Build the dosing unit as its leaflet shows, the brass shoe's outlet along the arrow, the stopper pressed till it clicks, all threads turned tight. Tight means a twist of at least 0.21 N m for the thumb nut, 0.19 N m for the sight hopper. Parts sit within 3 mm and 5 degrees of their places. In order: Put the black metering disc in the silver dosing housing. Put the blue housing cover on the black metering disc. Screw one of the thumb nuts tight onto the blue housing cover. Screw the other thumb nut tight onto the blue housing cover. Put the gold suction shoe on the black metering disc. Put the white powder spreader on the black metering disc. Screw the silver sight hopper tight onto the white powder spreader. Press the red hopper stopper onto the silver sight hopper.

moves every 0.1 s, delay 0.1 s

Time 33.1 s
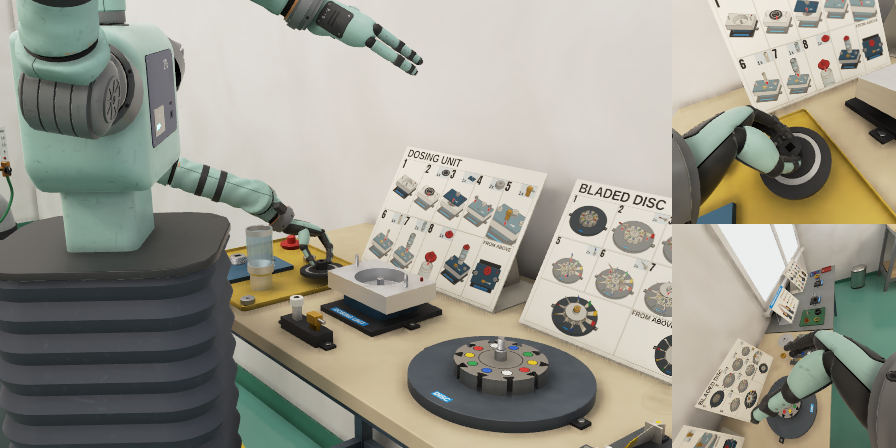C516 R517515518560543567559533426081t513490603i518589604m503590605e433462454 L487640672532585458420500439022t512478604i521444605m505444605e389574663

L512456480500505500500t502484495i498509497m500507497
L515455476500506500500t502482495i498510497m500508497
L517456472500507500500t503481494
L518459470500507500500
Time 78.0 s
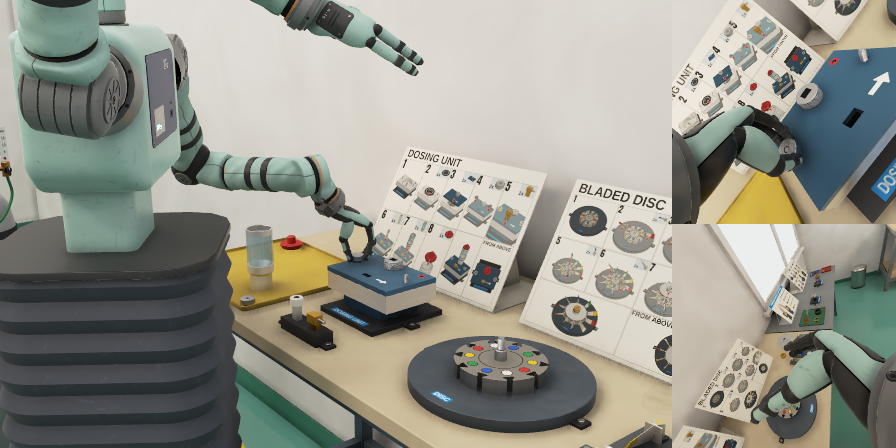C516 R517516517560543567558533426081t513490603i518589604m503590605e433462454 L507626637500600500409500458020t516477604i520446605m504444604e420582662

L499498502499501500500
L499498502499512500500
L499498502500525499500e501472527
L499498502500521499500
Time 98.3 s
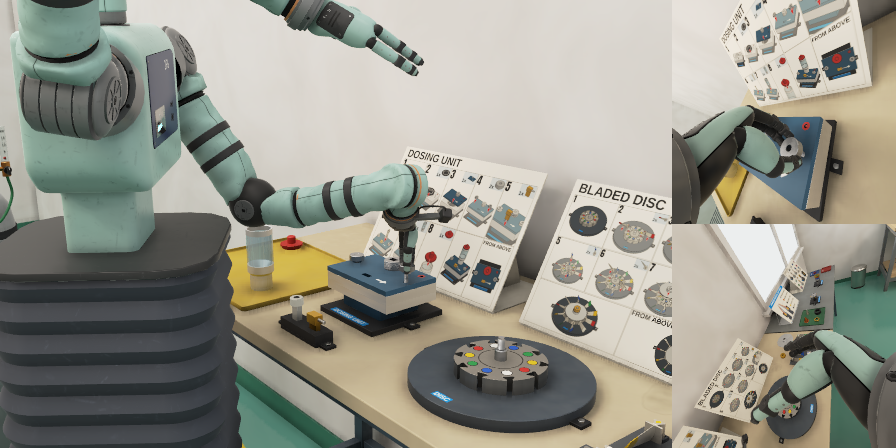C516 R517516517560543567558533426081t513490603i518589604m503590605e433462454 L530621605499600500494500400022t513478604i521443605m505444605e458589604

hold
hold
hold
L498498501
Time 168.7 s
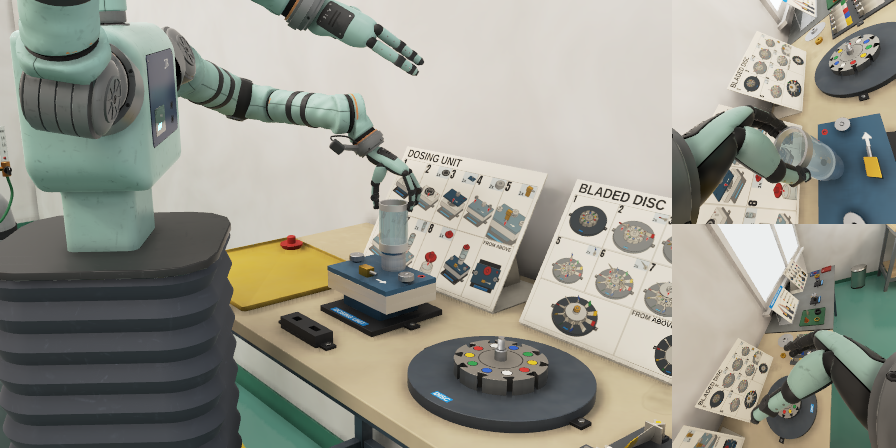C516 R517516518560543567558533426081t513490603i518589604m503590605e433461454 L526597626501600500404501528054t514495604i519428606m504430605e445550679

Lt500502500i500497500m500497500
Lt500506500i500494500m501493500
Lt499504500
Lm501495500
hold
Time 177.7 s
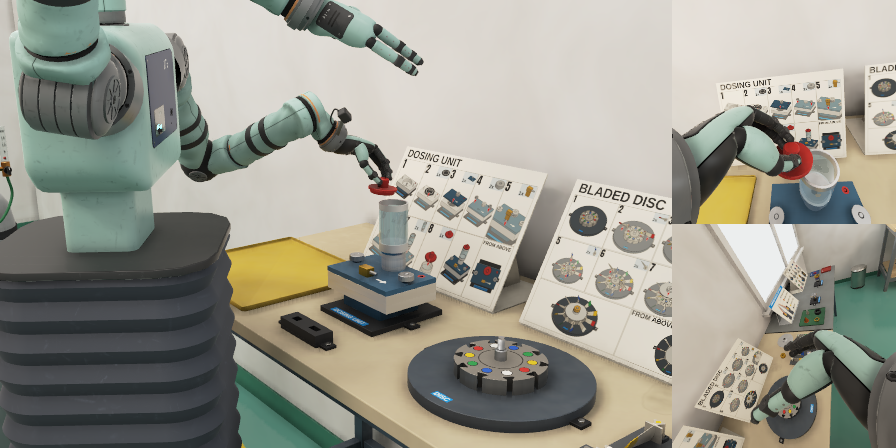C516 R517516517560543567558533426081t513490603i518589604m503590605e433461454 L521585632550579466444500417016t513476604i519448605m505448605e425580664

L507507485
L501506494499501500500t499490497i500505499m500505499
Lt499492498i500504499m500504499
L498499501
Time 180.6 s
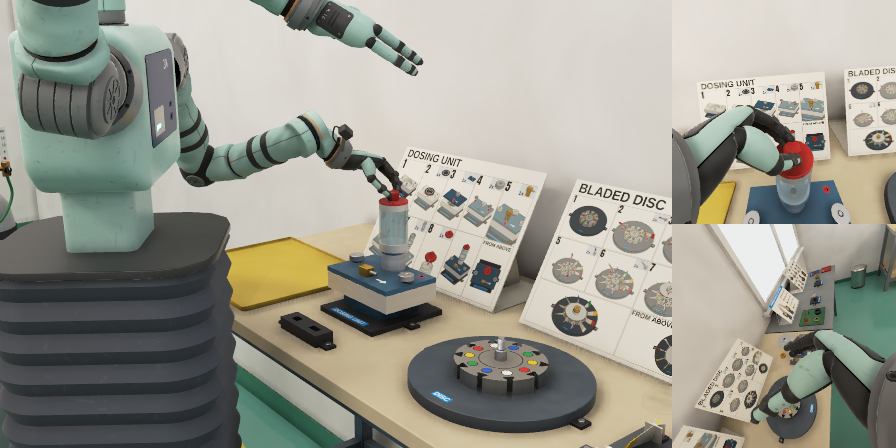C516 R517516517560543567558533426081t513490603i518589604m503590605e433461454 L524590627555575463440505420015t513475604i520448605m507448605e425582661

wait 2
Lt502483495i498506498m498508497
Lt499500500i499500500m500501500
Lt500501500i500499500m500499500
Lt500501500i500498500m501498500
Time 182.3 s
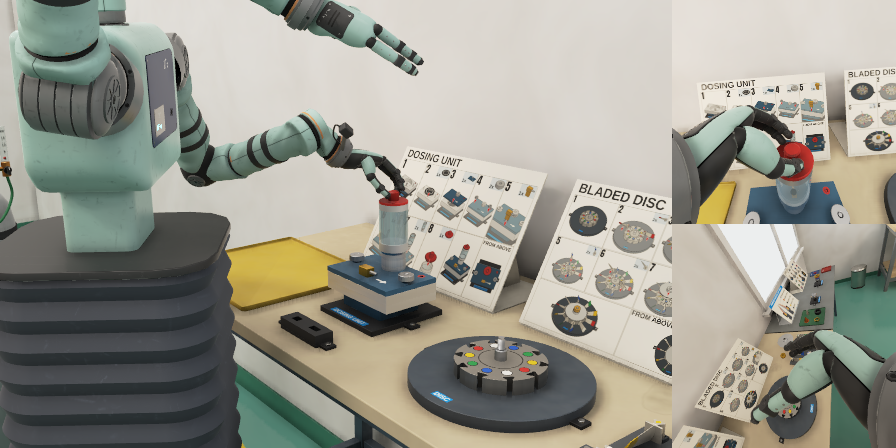C516 R517516517560543567558533426081t513490603i518589604m503590605e433461454 L525590627555575463440505420031t513482604i520440605m506439605e425582661

L494489503
L491483506t500501500i500498500
L487478511
L485479515t500503500i500497500m500497500
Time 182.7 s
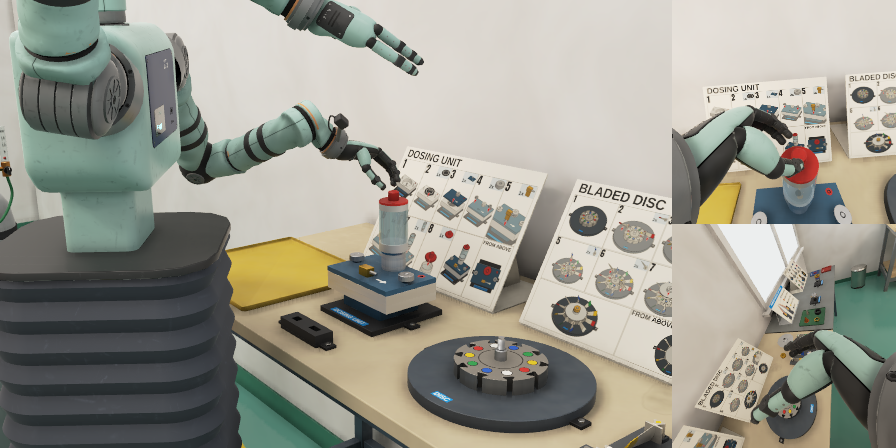C516 R517516517560543567559533426081t513490603i518589604m503590605e433461454 L522585629555575463440505420031t513483604i520439605m506439605e424581662

L485484517e484486516
L486489517t500504500i500496500m500495500e482485516
L487492517
L487492517t500505500i500495500m499496500
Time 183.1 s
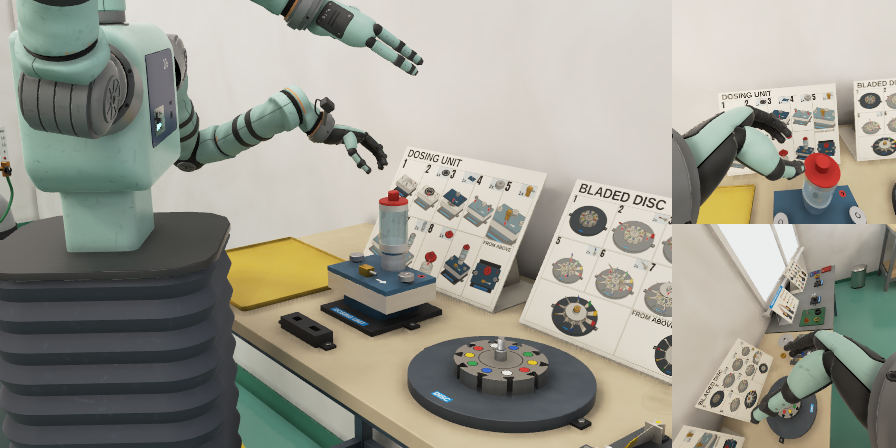C516 R517515517560543567559533426081t513490603i518589604m503590605e433461454 L515579637555575463440504420038t513486604i520435605m506435605e418575669

L487492517
L488492517t500505500i500496500m500496500
L488492517i500497500
L488493517t500504500i500496500m500496500
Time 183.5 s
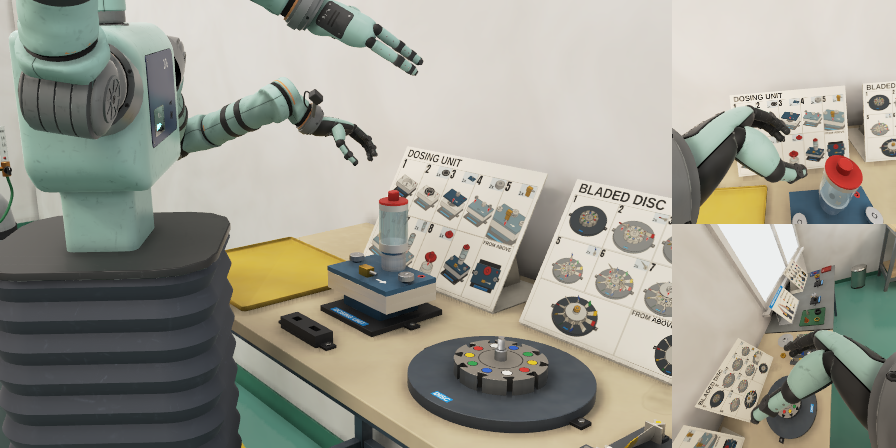C516 R517515517560543567559533426081t513490603i518589604m503590605e433461454 L510576645555575463440504420047t512491604i520431605m505431605e409570673

L488493516t500503500m500497500
L491494511
hold
Lm500499500
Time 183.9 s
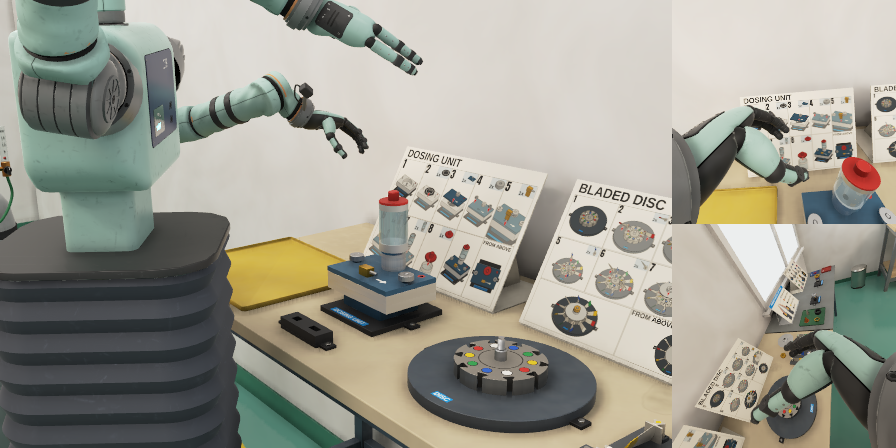C516 R517515517560543567559533426081t513490603i518589604m503590605e433461454 L506574651555574463440504420054t512494604i520428605m505428605e401565675

hold
hold
L500499500
hold
hold
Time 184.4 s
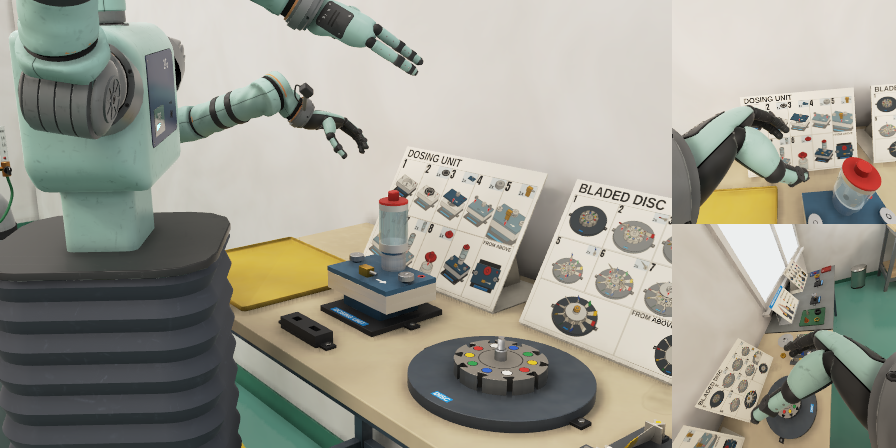C516 R517516517560543567559533426081t513490603i518589604m503590605e433461454 L506574651555575463440505420054t512494604i520428605m505427605e401565675

L499498499
hold
hold
hold
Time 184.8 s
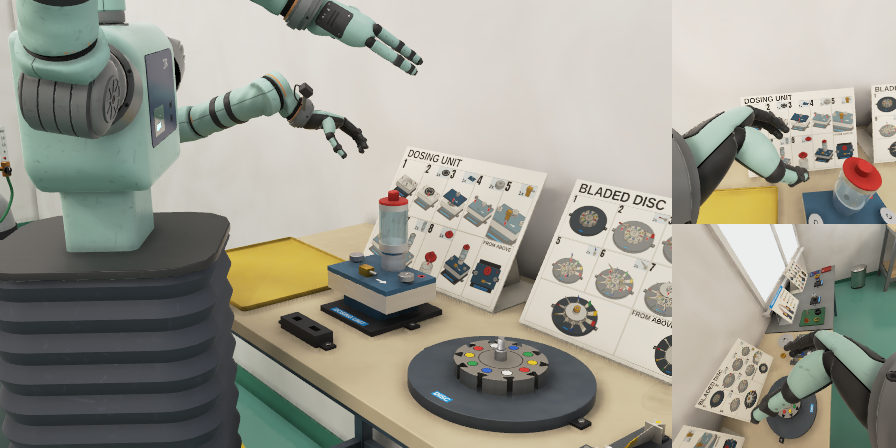C516 R517515517560543567559533426081t513490603i518589604m503590605e433461454 L506574651555575463440505420054t512494604i520428605m505427605e401565675

hold
hold
hold
hold
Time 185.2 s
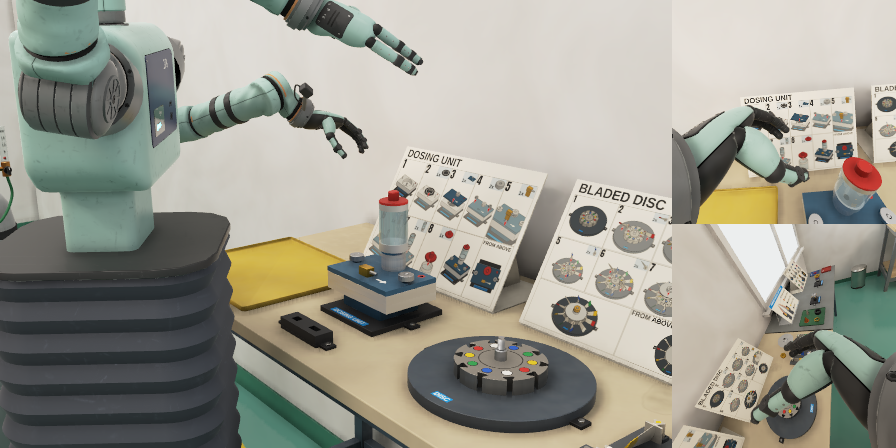C516 R517515517560543567559533426081t513490603i518589604m503590605e433461454 L506574651555575463440505420054t512494604i520428605m505427605e401565675

done
